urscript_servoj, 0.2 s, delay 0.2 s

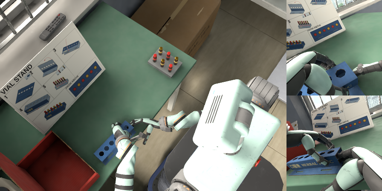R joints 4 16 -45 109 3 -23 92, 360 66 17, 11 92 -38, 99 -11 2, 81, tips 13 -11 103, 18 89 104, 3 91 105. L joints 19 36 -38 125 37 -76 86, 414 86 31, 1 -42 -91, -100 2 -2, 47, tips 13 -9 104, 18 -69 105, 3 -69 105. Torso joints 212. Base. Camera 121 333 1367, 23 -30 -93, -77 -63 1
servoj([0.0624, 0.2723, -0.7844, 1.8940, 0.0441, -0.4099, 1.5977]) # right
rq_move(0) # right
set_thumb([0.013, -0.011, 0.103]) # right
set_index([0.018, 0.089, 0.104]) # right
set_middle([0.003, 0.091, 0.105]) # right
servoj([0.3337, 0.6359, -0.6559, 2.1730, 0.6440, -1.3294, 1.5080]) # left
rq_move(106) # left
set_thumb([0.013, -0.009, 0.104]) # left
set_index([0.018, -0.069, 0.105]) # left
set_middle([0.003, -0.069, 0.105]) # left
set_torso([0.212])
set_base([0.000, 0.000, 0.0000])

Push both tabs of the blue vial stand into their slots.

servoj([0.0799, 0.2765, -0.7955, 1.8784, 0.0779, -0.4312, 1.6132]) # right
rq_move(25) # right
set_thumb([0.013, -0.010, 0.103]) # right
set_middle([-0.005, 0.081, 0.106]) # right
servoj([0.3255, 0.6356, -0.6610, 2.1682, 0.6142, -1.3008, 1.4950]) # left
rq_move(144) # left
set_thumb([0.013, -0.012, 0.104]) # left
set_index([0.018, -0.067, 0.105]) # left
set_middle([0.003, -0.068, 0.105]) # left
